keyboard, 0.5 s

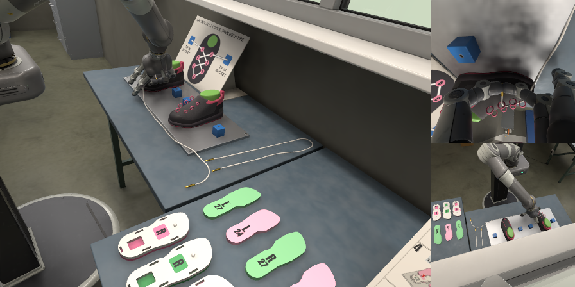R -209 475 1080, -13 86 49, -91 10 -41, 0, tips 0 -12 158, 30 105 172, 0 7 160, -30 104 172. Base. Camera 532, 5 58 81, 100 -9 0

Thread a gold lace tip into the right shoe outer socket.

> a1 r5 j1 z10 thumb 0 -10 2 index 0 9 -7 middle 0 15 3 ring 0 10 -6
